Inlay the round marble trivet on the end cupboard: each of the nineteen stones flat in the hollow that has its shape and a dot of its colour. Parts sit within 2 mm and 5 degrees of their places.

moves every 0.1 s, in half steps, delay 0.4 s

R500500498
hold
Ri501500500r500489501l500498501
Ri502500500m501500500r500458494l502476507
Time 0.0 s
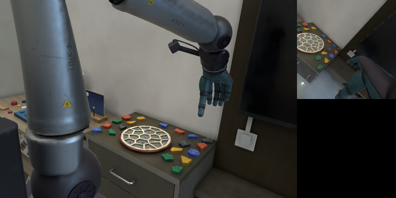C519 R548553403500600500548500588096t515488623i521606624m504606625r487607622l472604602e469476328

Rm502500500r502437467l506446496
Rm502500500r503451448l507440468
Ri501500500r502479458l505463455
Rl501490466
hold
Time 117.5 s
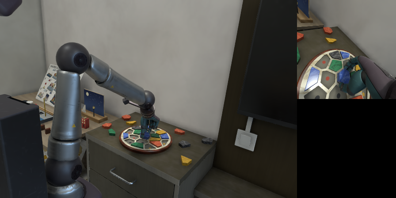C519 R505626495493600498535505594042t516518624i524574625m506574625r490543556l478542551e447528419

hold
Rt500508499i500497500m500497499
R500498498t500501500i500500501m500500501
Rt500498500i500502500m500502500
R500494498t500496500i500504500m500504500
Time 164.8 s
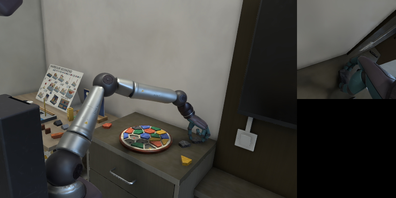C519 R571631499500600500600500493043t515517624i523574625m506575625r490540562l479539556e461560469

R447476516505420497500
R436488506505414495500m500492498r499501499l500501499
R429494499503414492500
R426496496503414492500
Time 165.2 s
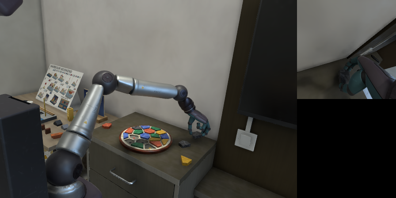C519 R570623502500600500600500505043t515517624i524574625m506575625r491540559l479540553e461557466

R420496491501414492500r500501499l500501499
R417496486501412492500
R414496482501412492500e519468408
R412496478501412492500e513476423
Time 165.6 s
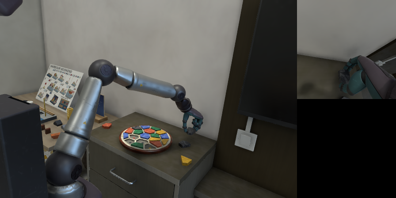C519 R561621504502600503588497548043t515517624i524574625m507575626r490541557l478541552e462543450

R409496473501412492500e506482436
R408498469501412492500e503486448
R405498464501412492500
R403498462499412492500
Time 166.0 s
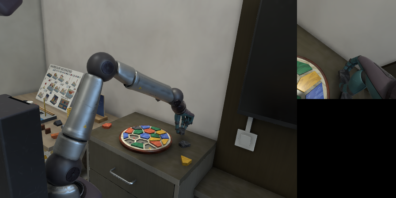C519 R548621503504600504555494584043t515517624i524574625m507575626r490542556l478542551e465535432

R398500457500412490500
R394500452498412489500
R390500443498414489500
R389500437495418491500
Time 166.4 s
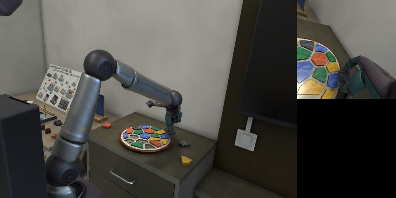C519 R534620498507599507509492599043t515517624i524574625m507575626r490542556l478542551e465532423

R397500434497432493500
R415504437497448495500
R443512454
R470520473498484500500
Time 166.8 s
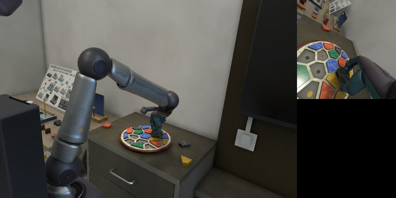C519 R517620492510599511460494592043t515517624i524574625m507575626r490542556l478542551e462530417

hold
R499510496
hold
hold
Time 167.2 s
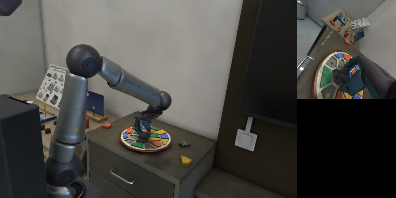C519 R502621482510599513433497574043t515517624i524574625m507575626r490542556l478542551e456528412

hold
hold
hold
R498504500502498500500
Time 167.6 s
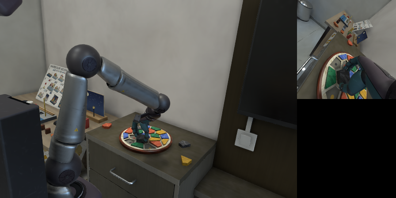C519 R501623481510599513431498572043t515517624i524574625m507575626r490542556l478542551e457528413

R498508500504498499500
R498512500
R498510498502498498500
R496508497
R495504495
R495502495495500503500
R496502497489500508500
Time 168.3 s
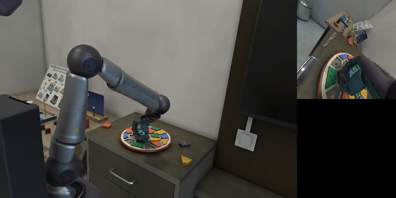C519 R501624481510599514430497572043t515517624i524574625m507575626r490542556l478542551e457528413

R500504502481500515500
R503506505479500517500
R502504502484500514500
R500502500
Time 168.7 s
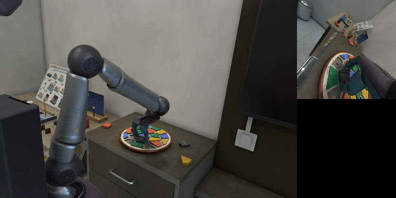C519 R500625481510599514430497571043t515517624i524574625m507575626r490542556l478542551e457528413

hold
hold
hold
Rt501508499i500497499m500496499
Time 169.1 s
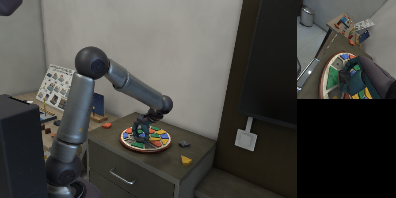C519 R501626481502600504430499572043t515516624i524573625m506575625r490542556l478542551e462530417

R498498498t501500500i500499500m500499500
R498496498t500498500i500502500m500502500
R498492498t500496500i500504500m500504500
R500480500t500494500i500510500m500508500r500499502l500499501
R507468507t500496500i500508500r500497503l501498505
R531468535500502500500r500499506l500499503
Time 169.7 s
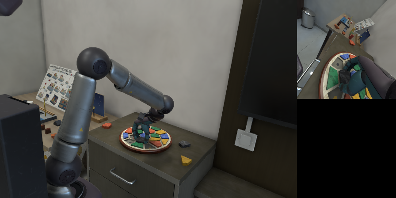C519 R501626481501600502430499572045t515515624i524574625m506576626r490542556l478542551e462530417

R558476564500504500500i500501500m500501500r500500504l501498505
R587486589500510502500r500499503l501499504
R605490598500516502500t500501500r500500502
R620492597500522500500r500500502l500500502
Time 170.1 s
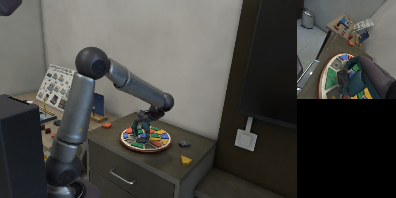C519 R501623482501600502430499572058t515510624i524583625m506583626r490540559l478540554e462530417

R629492588500530500500r500500502
R640494576500538500500r500500502l500500501
R646496561500546500500
R650498537500556500500r500501501e560560540
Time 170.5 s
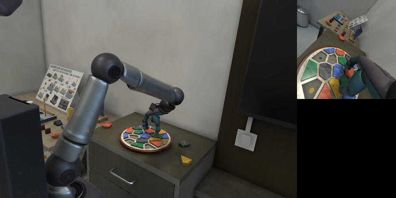C519 R515621496500600502434499576058t515510624i524583625m506584626r490540563l479539558e471534424

R651500509500566498500e546546526
R638498464500576498500e522518500
R616498422500580498500e500488476
R581496379500576498500e473458453
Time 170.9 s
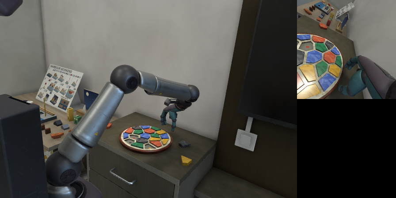C519 R537620508499600501452499587058t515511624i524583625m506584626r490540565l479539559e484545434

R544496355500568498500e453442442
R510500343500558500500e438436435
R486504342500548500500e431438436
R465510344500538500500
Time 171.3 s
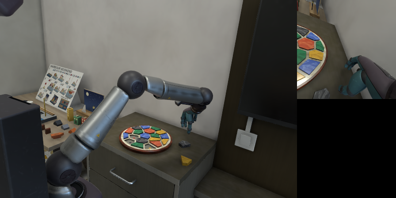C519 R559620503500600500490500600058t515511624i524583625m506584626r490540566l479539559e490549436

R452514348498530500500
R443516363498520500500
R442516383498512500500
R450516413
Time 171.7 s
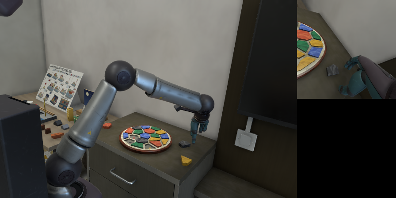C519 R561620478500600501523499597058t515511624i524583625m506584626r490540566l479539559e481540426

R461516439500504502500
R477512466
hold
R497502493
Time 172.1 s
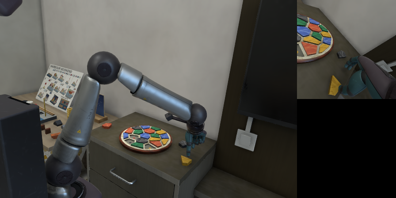C519 R553623457500600500534500594058t515511624i524583625m506584626r490540566l479539559e470532416

R498500498
hold
hold
R498514500
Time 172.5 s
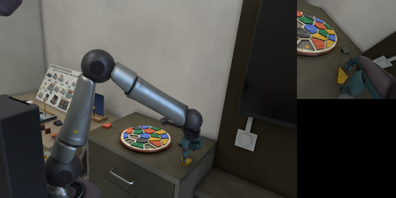C519 R549625451500600500535500594058t515511624i524583625m506584626r490540566l479539559e467531413

R500528498500498498500
R500534498
R500528498
hold
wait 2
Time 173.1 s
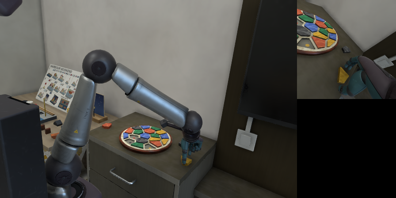C519 R549628451500600500535500594058t515511624i524583625m506584626r490540566l479539559e468531413

hold
Rt500506500i500494500m500494500
Rt500512500i500488500m500488500
Rt500501500i500499500m500498500
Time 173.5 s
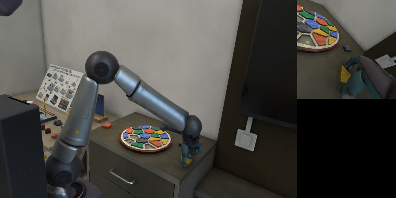C519 R549631451500600500534500594058t515511624i524583625m506584626r490540566l479539559e470532414

Rt501505499i500498499m500497499r500500499l500500499
Rt501511498i499495499m500495498r500500497l500500497
Rt501516497i499491499m500492498l501500497
Rr500500497
Rt501512498i499491499m500495499r500500497l501501498
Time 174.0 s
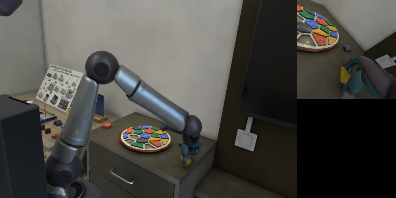C519 R549631451500600500534500594046t515517625i524578626m506577626r490540566l479539559e470532414

R498498500l501501498
R498488500r500500497l500500498
R500476502t502513498l500500498
R515466523500502500500r500501497l500500498
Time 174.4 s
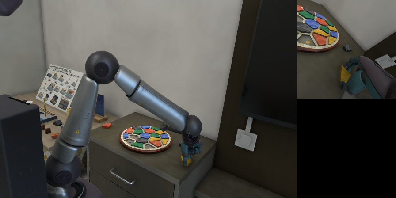C519 R549631451500600500534500594038t515521624i523576625m507573624r490540562l479539556e470532414

R532462550500506500500
R549464585500516500500l500501498
R558464613502528500500r499501499
R559468633502546498500
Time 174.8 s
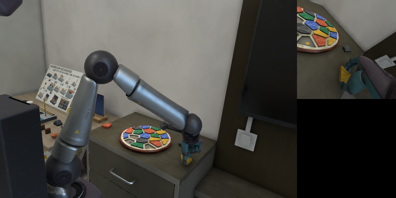C519 R549629451500600500534500594038t515521624i523575625m507572624r490540559l479540553e469531413

R552474640504562499500
R538484636504574499500r500501499l500501500
R522490623506582499500e462524609
R507496607508586499500e441530622
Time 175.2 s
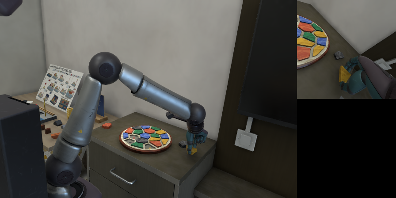C519 R557623464500600500543500590038t515521624i523575625m507572624r490542557l478541551e471533418

R495496590509588497500
R484496574506588499500
R476494561506588499500
R464494545506588501500
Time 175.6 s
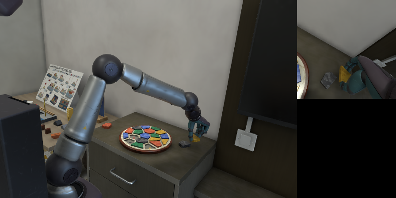C519 R564621486499600502576499565038t515521624i523575625m507572624r490543556l478542551e470536431

R454494533506588501500
R444494517508588501500
R436496506508588503500
R427496488507588505500
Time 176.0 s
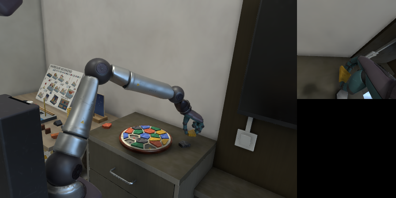C519 R561621498500600506597498522038t515521624i523575625m507572624r490543556l478542551e458543452

R417498474507588507500
R404498458507588507500e432542529
R392498442507588509500e428530517
R383500424507584509500
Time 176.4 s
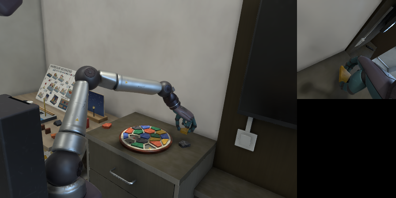C519 R552621502503599510597500474038t515521624i523575625m507572624r490543556l478542551e444554467

R377500407507576509500
R379500395507564509500
R384500390505550509500
R402502395503534509500
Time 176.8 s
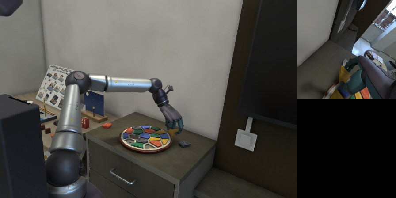C519 R537620496505599513573505432038t515521624i523575625m507572624r490543556l478542551e432561472

R424504408501520506500e434484459
R452512437
R476520464
R492518485
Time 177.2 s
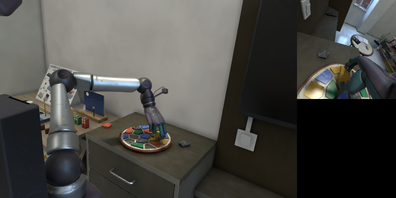C519 R518620481506599515546510412038t515521624i523575625m507572624r490543556l478542551e418559468

hold
hold
hold
hold
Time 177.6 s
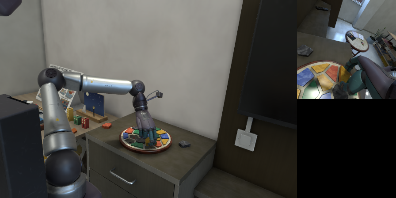C519 R510622472506599515540512409038t515521624i523575625m507572624r490543556l478542551e409558463

hold
R501500496
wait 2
R503504496500504502500
R505510497500506502500
R505512497
R502510498
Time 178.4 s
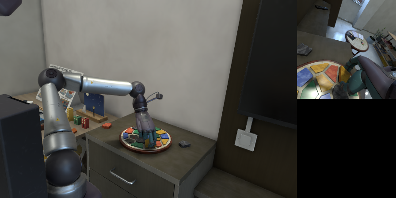C519 R510623471505599515540511409038t515521624i523575625m507572624r490543556l478542551e409558463

R499506496
R497504493
R495502493498500502500
R495502493496500501500
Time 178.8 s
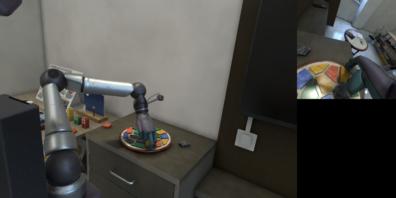C519 R510625471505599514537511408038t515521624i523575625m507572624r490543556l478542551e411559464

R497502493
hold
Rt499513498i500492499m499497500
hold
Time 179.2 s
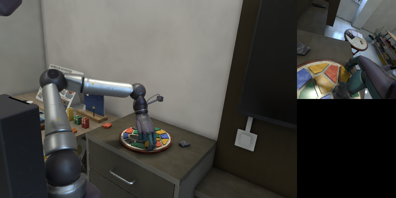C519 R510625471504599514537511408038t515521624i523575625m507572624r490543556l478542551e410559464

hold
hold
hold
Rt499507499i500497500m500499500
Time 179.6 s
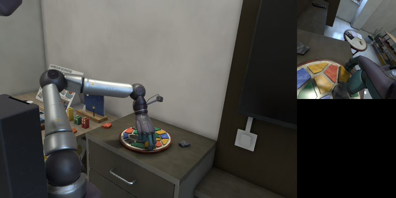C519 R509626471504599512537510408038t516520624i524574625m506571625r490543556l478542551e410559465

R501498494t501500500i499500500m500500499
Rt500498500i500502500m500502500
R501494496t500496500i500504500m500504500
R502480500t499493500i500507500m500509501r500499502l500499501
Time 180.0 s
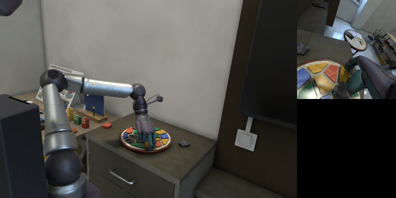C519 R509626471504599512537510408038t516520625i524574625m506571625r490543556l478542551e410559465

R507468509i500505500r500499504l501498505
R517468543500496500500t499497500i500502500l500499503
R527476583498492500500r500499506l501498503
R522486623496484499500m500501500l501498503
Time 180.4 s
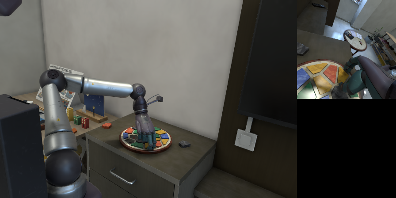C519 R509625470504599512537510408044t516517625i524578626m506574625r490543556l478542551e410559464

R509492645496476499500r500499505
R483496653496468499500r500500502
R463498654494462499500r500500502l500500501
R439498648494458499500r500500501l500500501
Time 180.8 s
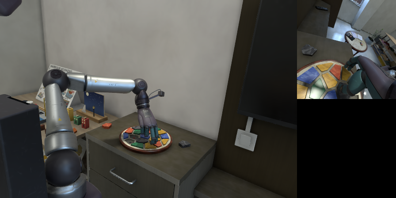C519 R512621478504599512540509409054t515512625i524581626m506580625r490541562l478539556e413559466

R420498641494454499500e476530512
R400498625494452499500l500501501
R383498610494452499500
R366500587494452499500
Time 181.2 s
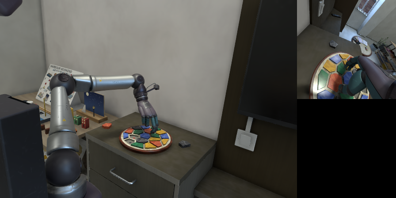C519 R509620503503600508555505417054t515512625i524581626m506581625r490540566l479538558e417564471

R355500565494452501500
R346502536494454501500
R344504509494458501500e411492437
R357512481496468501500e411490427
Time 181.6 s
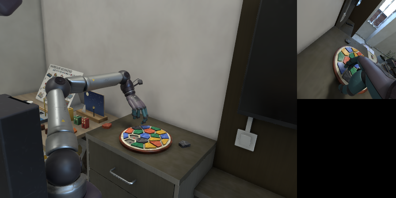C519 R493620524502600505575502434054t515512625i524581626m506581625r490540566l478539559e411568472

R381518462496476501500e419490426
R414524455
R446524461
R472518473500498502500
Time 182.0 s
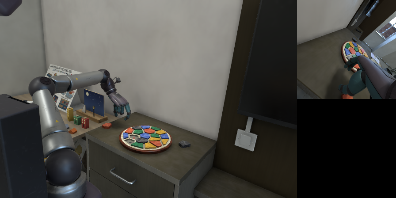C519 R468621530501600501589500455054t515512625i524581626m506581625r490540566l478539559e399567464

hold
hold
hold
hold
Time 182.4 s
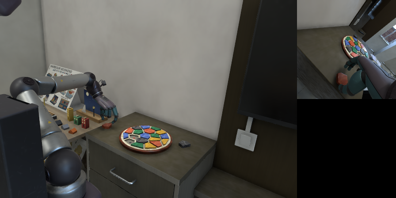C519 R454625524500600500592500462054t515512625i524581626m506581625r490540566l478539559e387566454

R501514496t500503500i500498500m500498500
R501528496t500508499i499496499m500496499r500500498l500500499
R501532496500498500500t500503500i500498500m500498500r500500499l501500500
R501526496t500499500r500500501
Rr500500501l500500501
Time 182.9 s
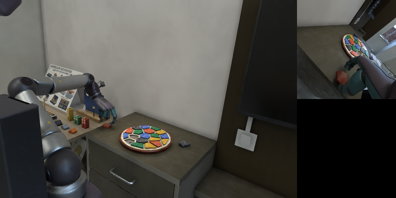C519 R453625523500600500593500462054t515513625i524581626m506581625r490540566l478539559e386566452

hold
R500502498
hold
hold
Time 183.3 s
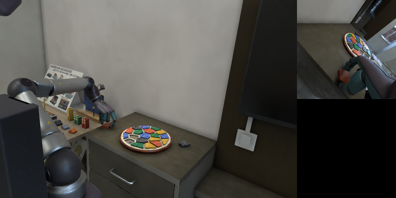C519 R453630523500600500593500463048t515516624i524579626m506579625r490540566l479539559e385567453

hold
Rt500510500i500494500m500490500
hold
Rt500505500i500494500m500494500
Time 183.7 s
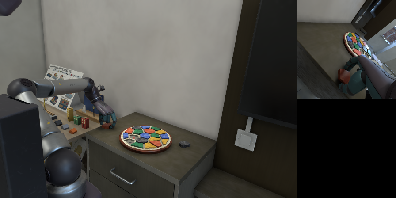C519 R453631523500600500593500463049t515515624i524579626m506579625r490540566l478539560e385567453

Rt500500499
Rt500506498i500498499m500496498r500500499l501500499
Rt501512498i499496499m500494498r500500497l501500497
Rt501516497i499494498m500492497
Rt500514498r500500497l501500497
